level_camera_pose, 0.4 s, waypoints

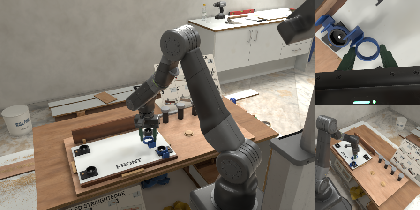R -68 759 1073, 1 100 0, -99 1 15, 51. Base. Camera 1671, -2 48 88, 100 3 0
R483690518501600500401501515051 B500500500

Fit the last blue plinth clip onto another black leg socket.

R454690498500600500401500515043
